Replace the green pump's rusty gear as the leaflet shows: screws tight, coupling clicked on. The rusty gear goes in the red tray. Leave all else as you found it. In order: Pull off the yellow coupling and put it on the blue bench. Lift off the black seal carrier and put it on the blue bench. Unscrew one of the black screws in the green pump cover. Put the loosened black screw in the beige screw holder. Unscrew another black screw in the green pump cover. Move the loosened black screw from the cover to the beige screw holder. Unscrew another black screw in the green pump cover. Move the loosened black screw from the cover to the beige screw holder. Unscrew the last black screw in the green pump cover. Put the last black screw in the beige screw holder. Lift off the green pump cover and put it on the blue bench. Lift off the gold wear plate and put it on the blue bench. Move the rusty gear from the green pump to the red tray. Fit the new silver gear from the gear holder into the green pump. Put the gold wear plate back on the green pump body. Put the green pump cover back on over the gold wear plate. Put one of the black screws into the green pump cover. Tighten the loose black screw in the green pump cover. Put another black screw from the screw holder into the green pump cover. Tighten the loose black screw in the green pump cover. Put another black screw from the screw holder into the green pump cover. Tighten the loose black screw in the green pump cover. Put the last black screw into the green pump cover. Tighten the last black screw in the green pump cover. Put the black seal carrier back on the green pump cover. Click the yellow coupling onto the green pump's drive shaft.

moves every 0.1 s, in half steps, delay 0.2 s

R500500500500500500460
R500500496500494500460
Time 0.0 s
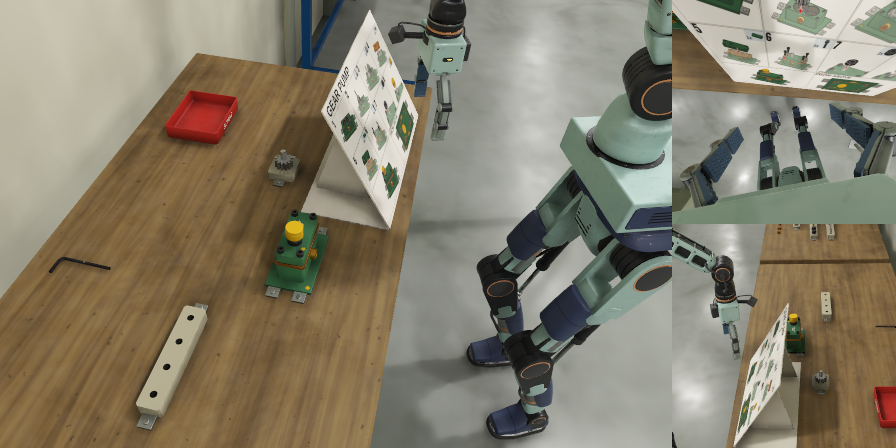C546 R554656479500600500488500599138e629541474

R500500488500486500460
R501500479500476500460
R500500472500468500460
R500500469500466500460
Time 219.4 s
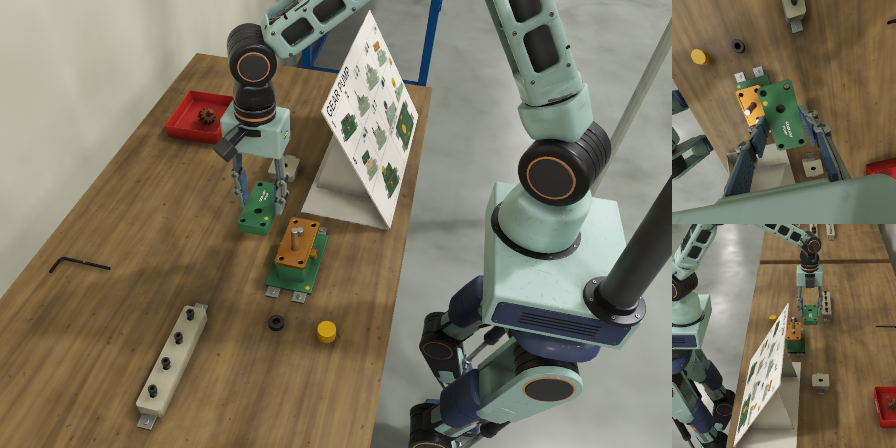C546 R483665425499600500403499523053e558549435

R533514492e512496500
R513504498
hold
hold
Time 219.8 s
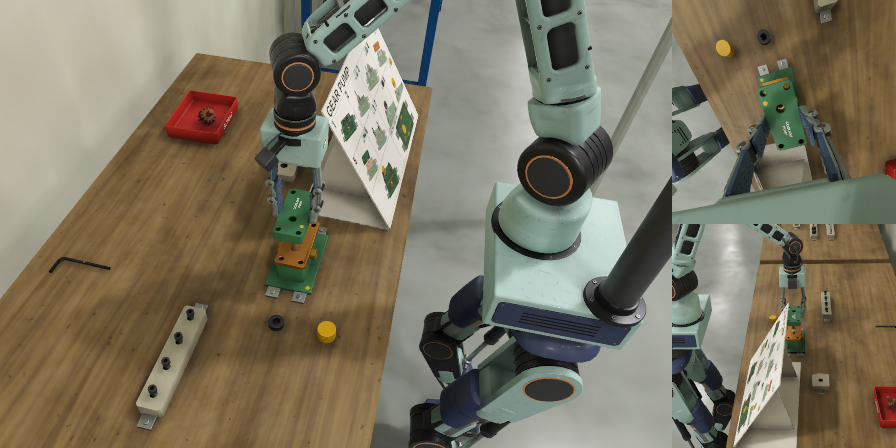C546 R492668423500600500403500523053e563546433

hold
R502502501
R502506501
R503508499
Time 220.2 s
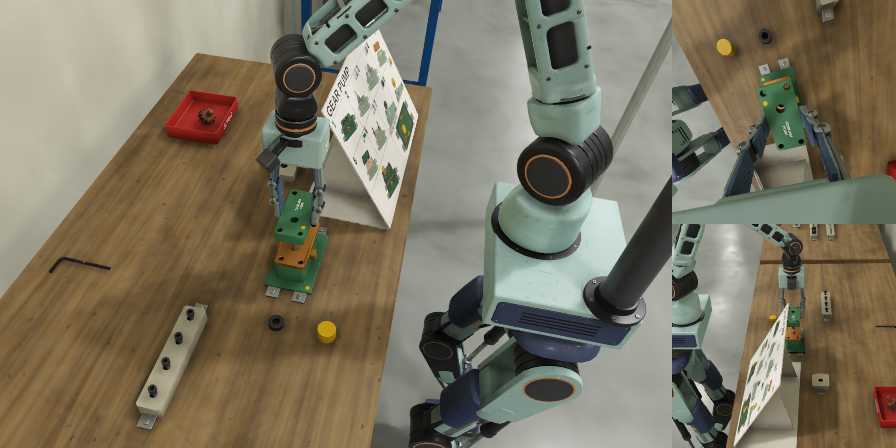C546 R492668423500600500403500523053e562547434

R500508500
R500518500
R502528501
R503532499
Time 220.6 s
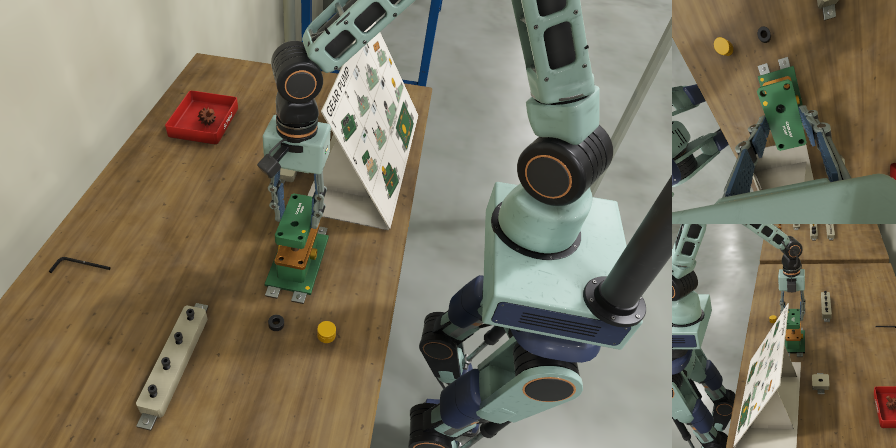C546 R492672423500600500403500523053e560548435

R503532499
R503530499
R503524499
R503512499
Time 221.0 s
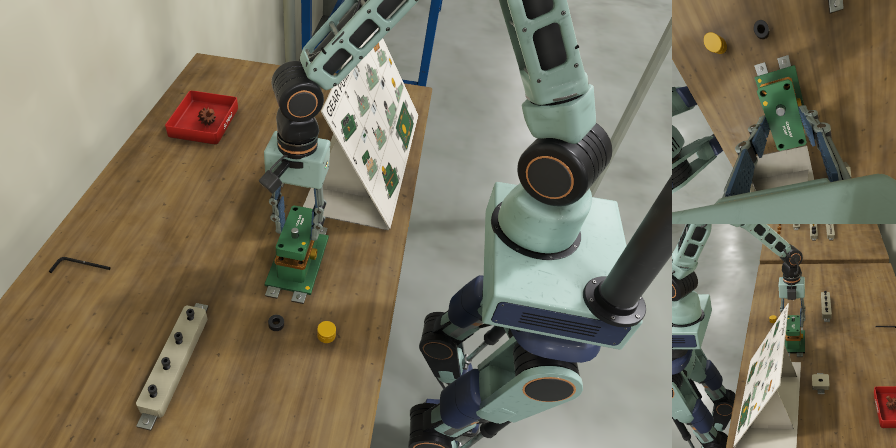C546 R492681423500600500403500523053e555550437

R503500499
hold
hold
R500496500
hold
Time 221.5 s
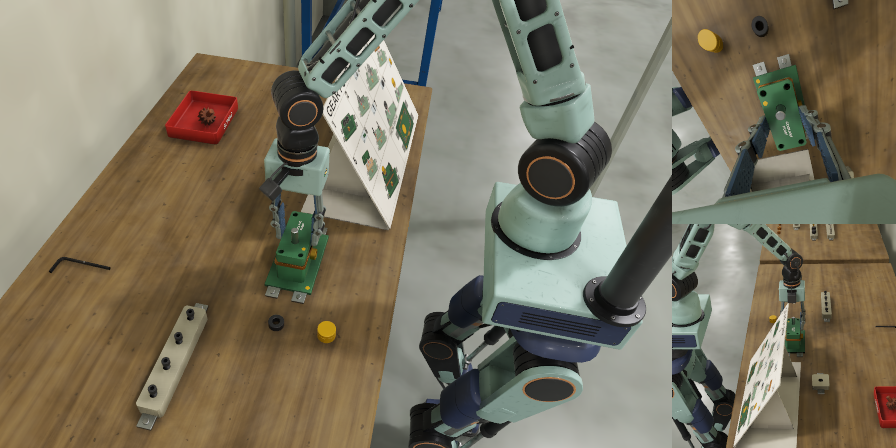C546 R492682423500600500403500523053e554551437

hold
hold
R500500500500500500511
hold
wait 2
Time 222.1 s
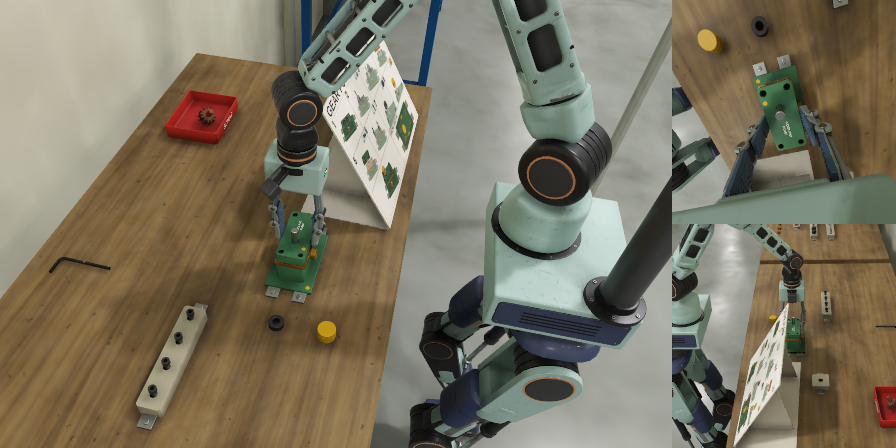C546 R492682423500600500403500523064e554551437

R503486499
R503450499
R495430490
R473444460500504500500
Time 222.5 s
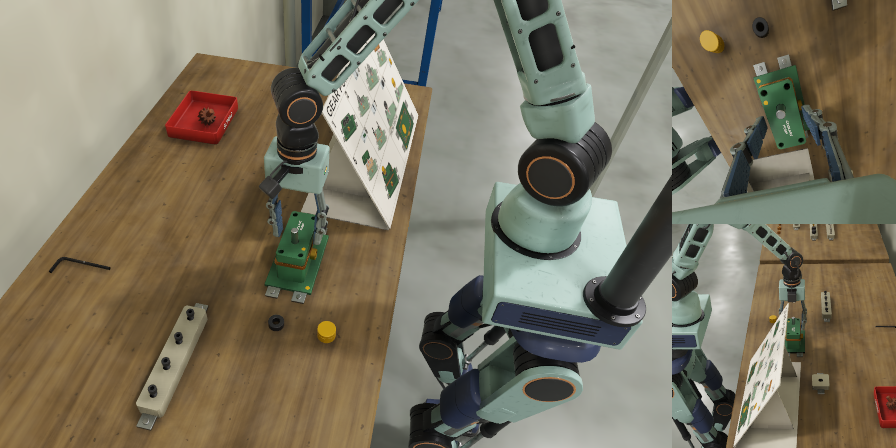C546 R492677423500600500403500523064e557549436

R451468433499506497500
R442488418499506497500
R439498412500506500500
R439500412499506502500
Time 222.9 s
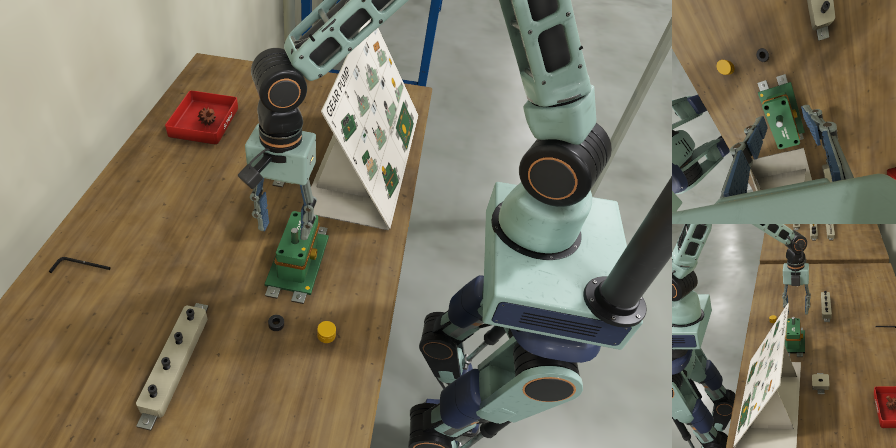C546 R483669411501600500403500526064e553550431

R439500412499506502500
R439500414499506502500
R439500412499506502500
R438500413499506502500
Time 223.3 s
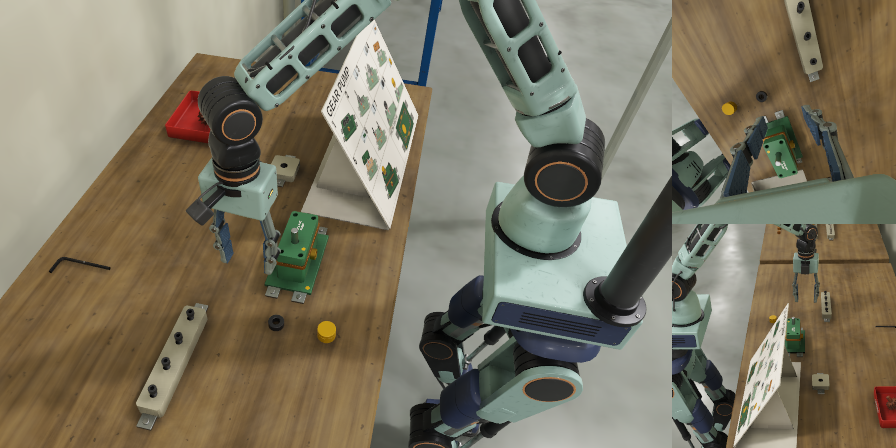C546 R467669389500600500405500531064e539558425

R439500412499506502500
R439500414499506502500
R438502413499506502500
R438506413499506502500
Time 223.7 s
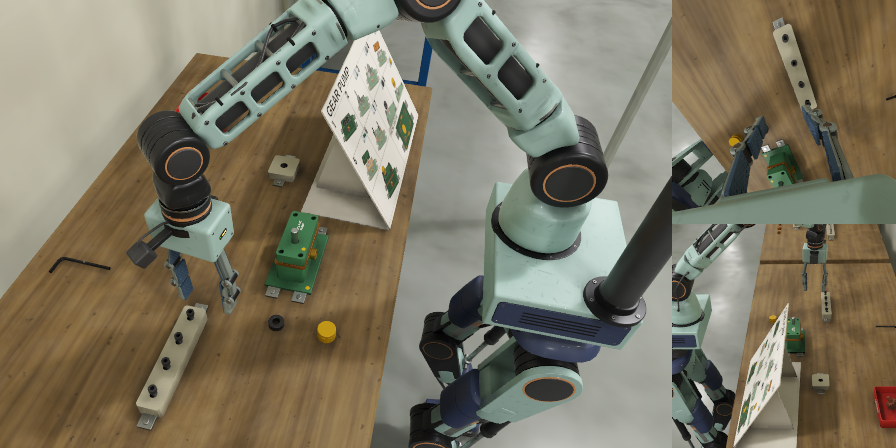C546 R455669373501600500406501535064e526568414

R444518419499506502500
R450538428499506502500
R460554443501504503500
R475556468501504503500
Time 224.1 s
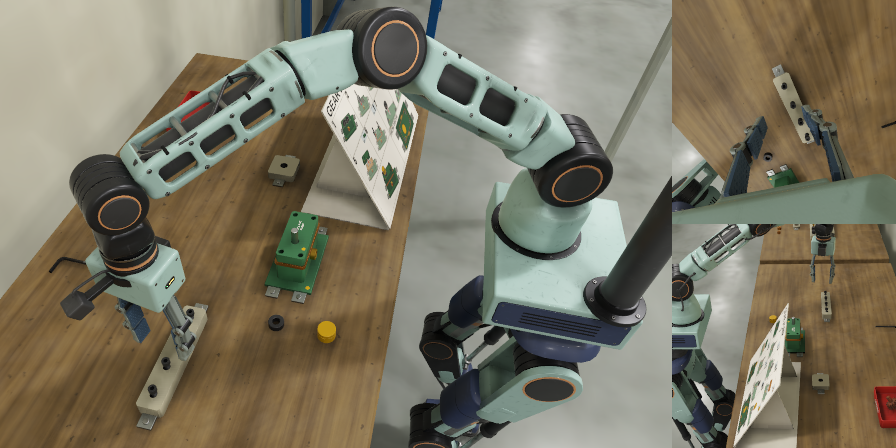C546 R443673355501600500408501539064e516585399

R489544487
R496522500
hold
hold
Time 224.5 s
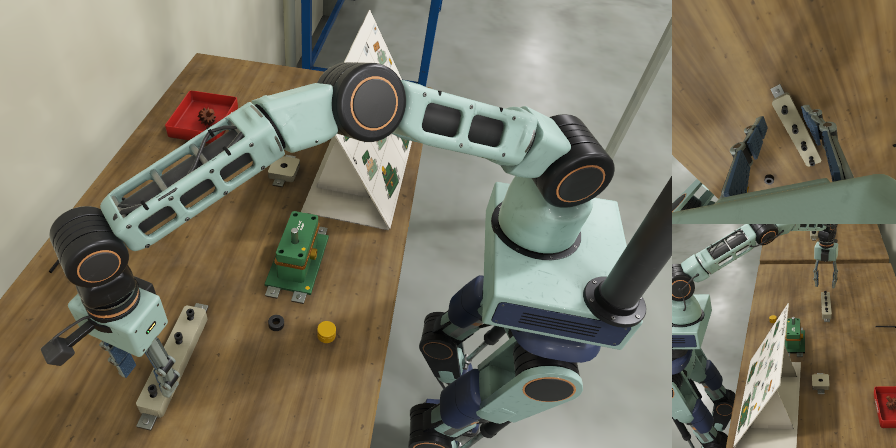C546 R440682350501600501409500541064e513593394

hold
hold
R500520500500500500460e493512508
R500538500e491518507
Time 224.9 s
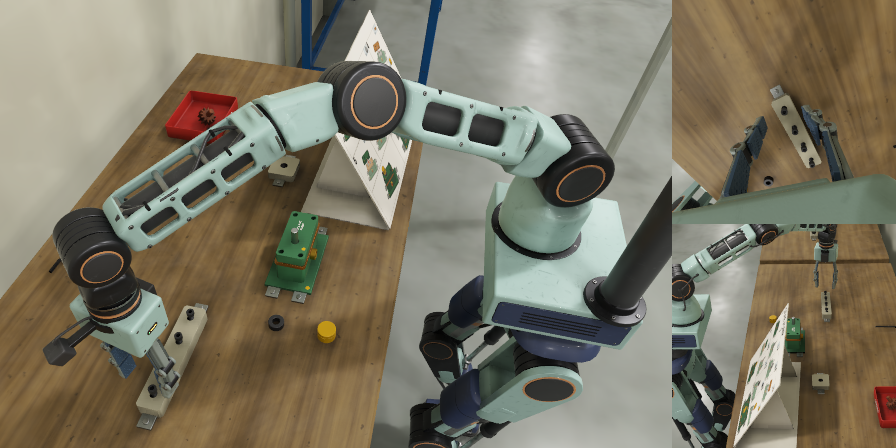C546 R439682350500600500409500541064e513592394

R498538499
R499526497
R500514500
hold
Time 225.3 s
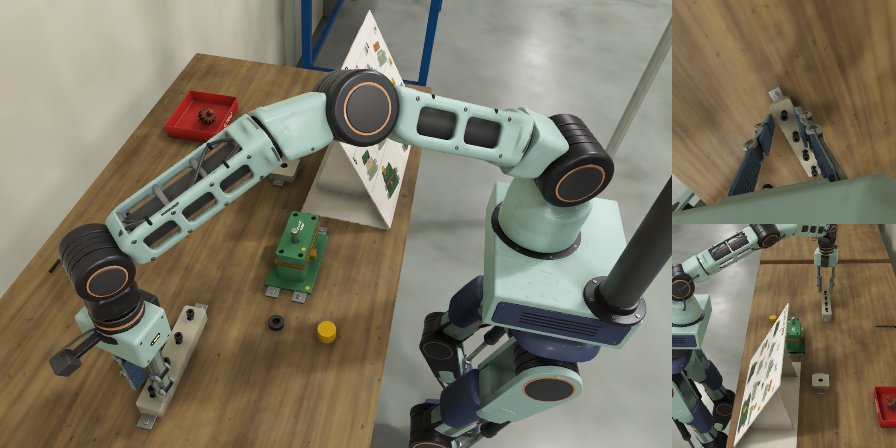C546 R439689350500600500409500541024e511596394

hold
hold
R500500500500500500476
hold
hold
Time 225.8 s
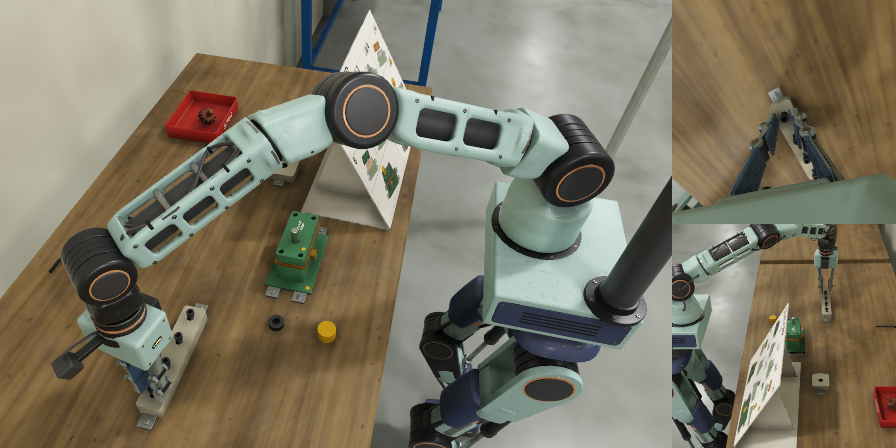C546 R439690350500600500409500541023e511596395

hold
hold
hold
R500496500
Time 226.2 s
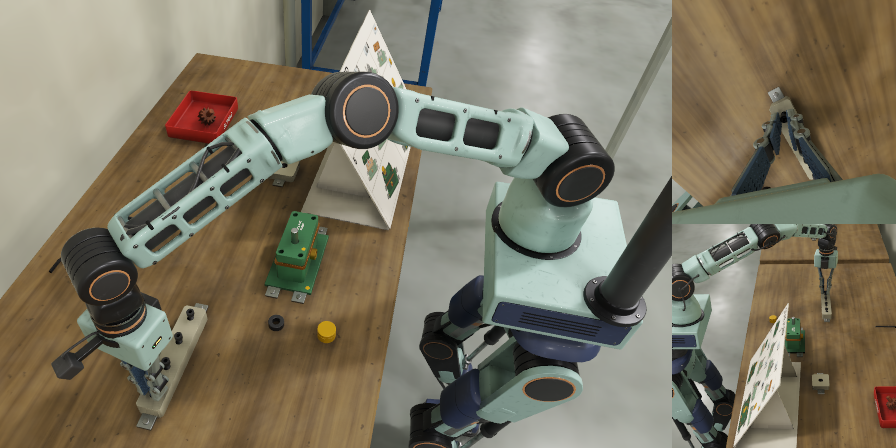C546 R439690350500600500409500541012e511596395

R500478500500504500500
R500458500500506500500
R500448500500506500500
R502446501498508499500
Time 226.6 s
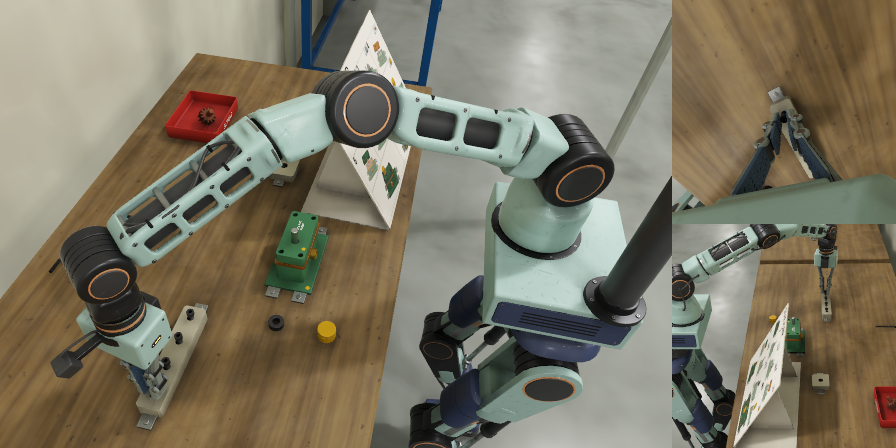C546 R439687350500600500410500543012e512594395

R506428506500510500500
R514414520500512500500
R531422545501514498500
R547444566499516497500
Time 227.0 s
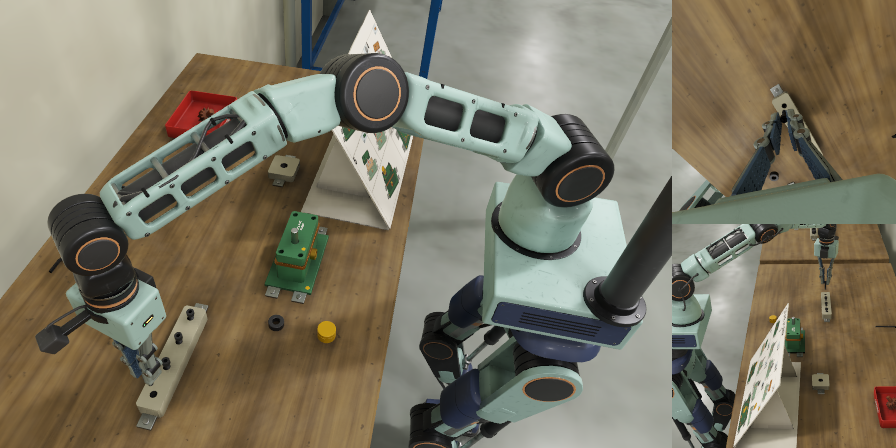C546 R441670352499600500413499550012e516585397

R558468582498516499500
R565488590501514498500
R565498593501514498500
R564500592501516498500
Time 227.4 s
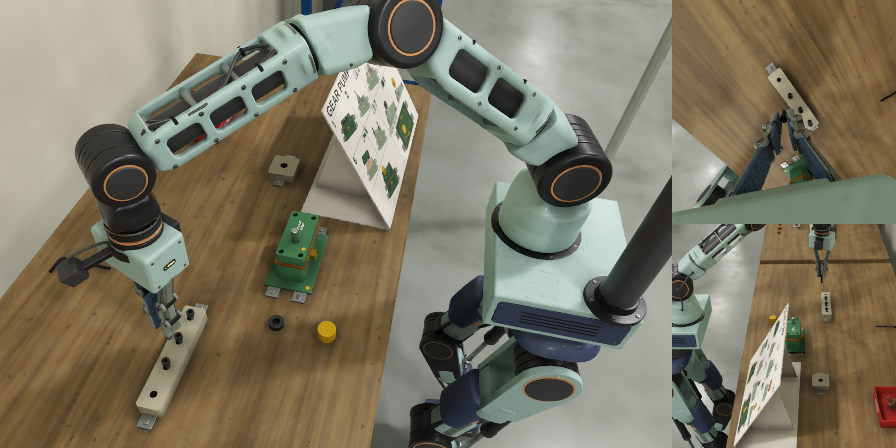C546 R451662366499600499419499559012e527567410

R565500593501516498500e559452549
R564500592501516498500
R564502592499516497500
R564500592499514497500
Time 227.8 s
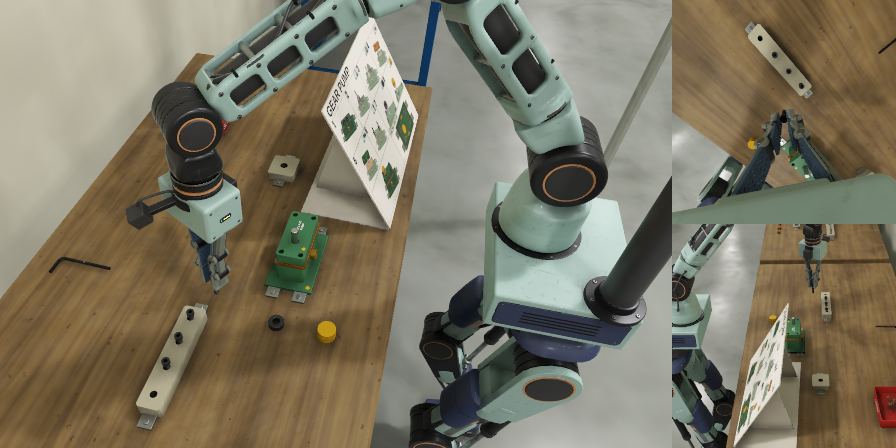C546 R465662387499600500426499568012e541555421

R564500592502514497500
R564500592502516497500
R563500589501516498500
R564502592501514498500
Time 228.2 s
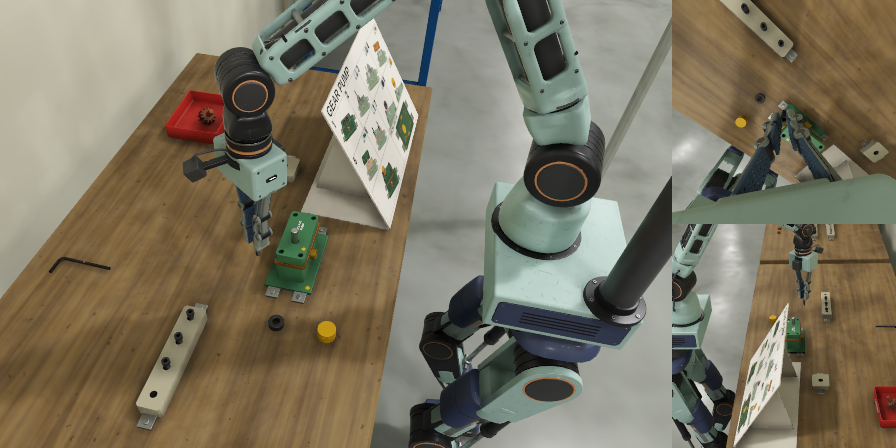C546 R481662409500600500436500577012e556548425

R565508590501514498500
R559518584501514498500
R543530564501512498500
R526538539501510498500
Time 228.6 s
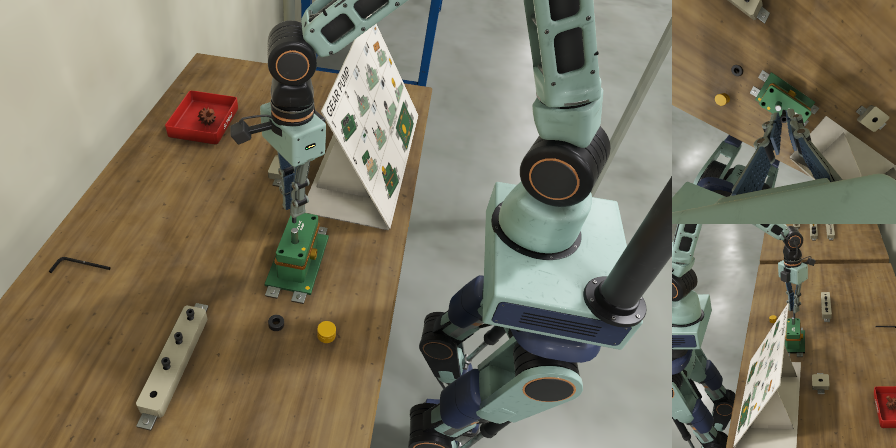C546 R495664429500600499445500583012e567543426

R512528519
R504512505
hold
hold
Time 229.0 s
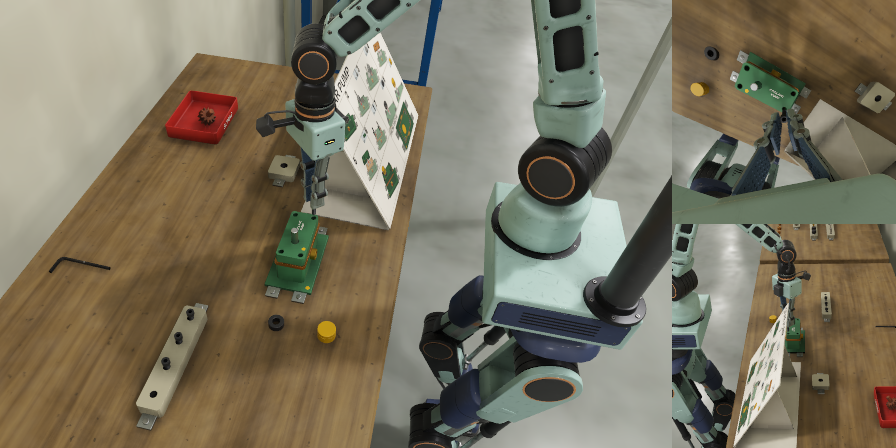C546 R499670434500600500449500586012e566544428

hold
R500500500
R500504500
R500510500
R500512500
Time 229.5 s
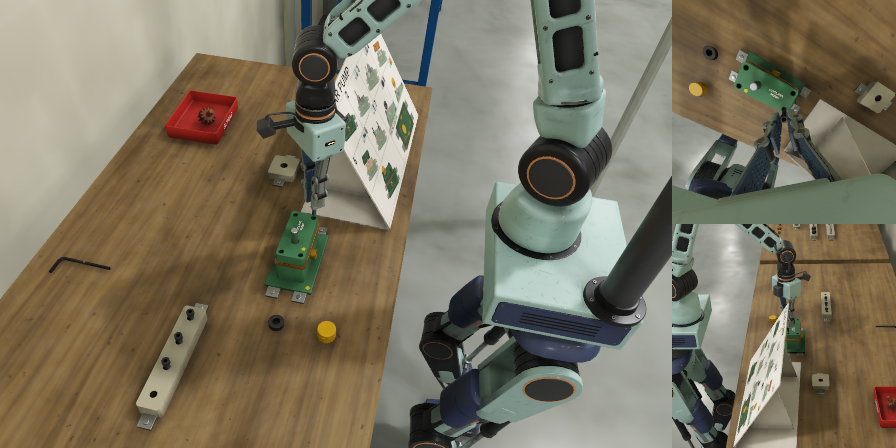C546 R499670434500600500449500586012e566544428

R500512500
R500510500
R500510500
R500512500
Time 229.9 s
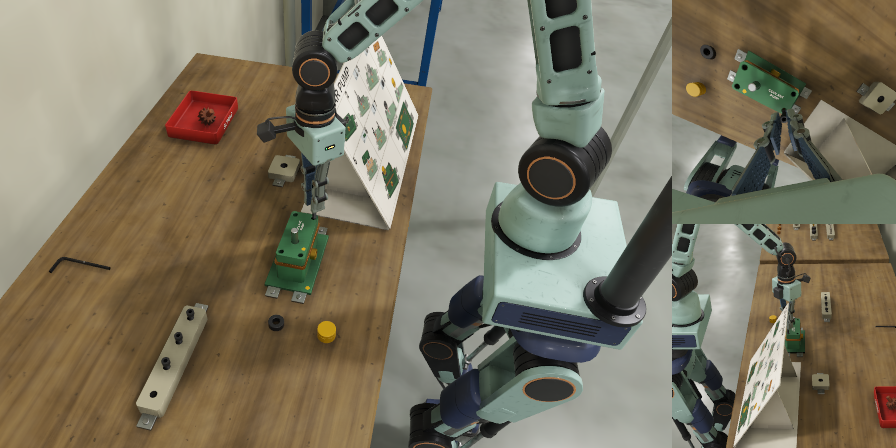C546 R499672434500600500449500586012e565545429

R500512500
R500510500
R500510500
R500512500
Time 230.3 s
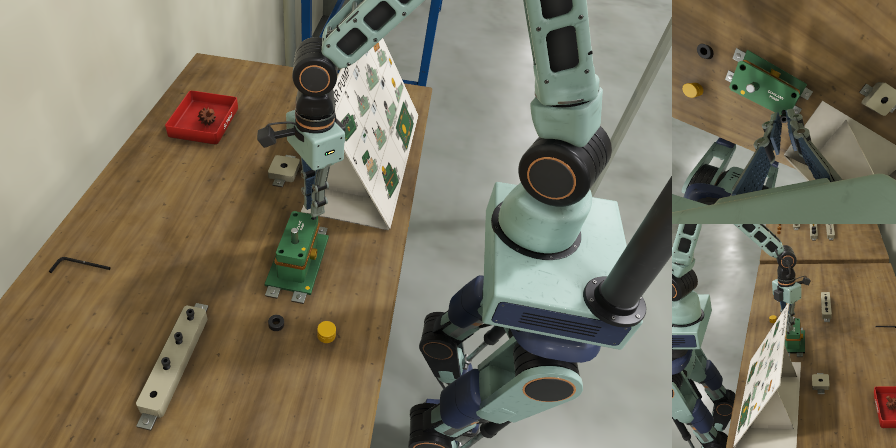C546 R499675434501600500449500586012e563545430

R500512500
R501510498
R501510498
R498510499
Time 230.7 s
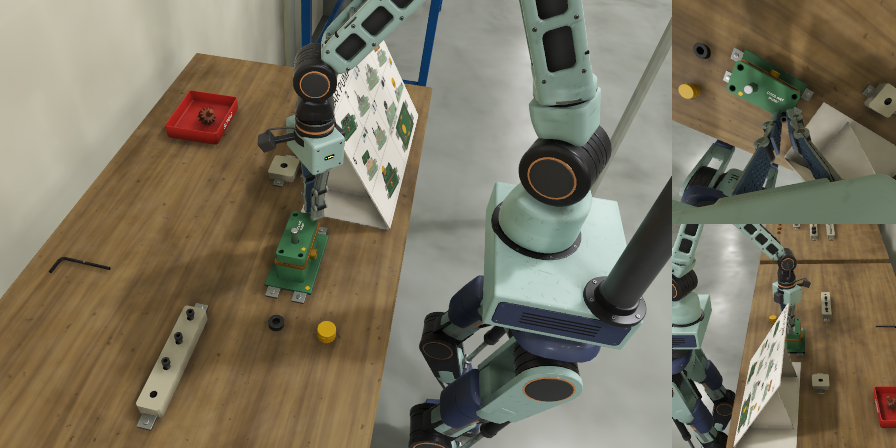C546 R499677434501600500449500586012e562546431

hold
hold
R503502499500542500500
R503502499500586500500
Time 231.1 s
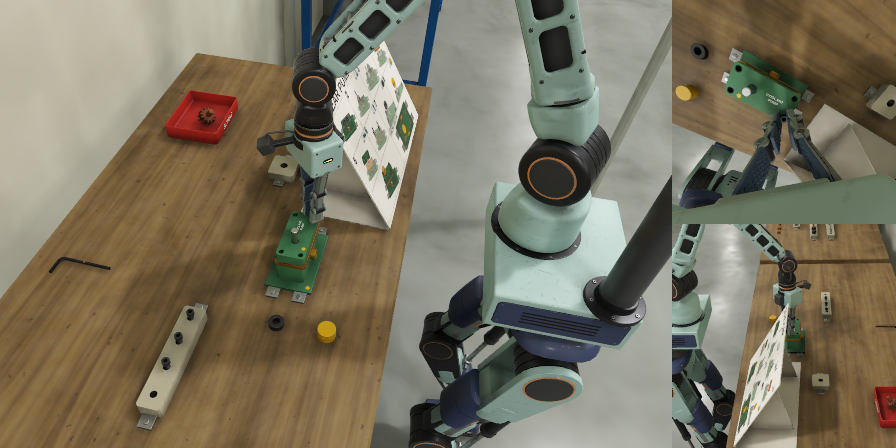C546 R498679434500600500449500586012e561547431

R503502499500600500500
R503502499500602500500
R503502499500600500500
R503502499500602500500
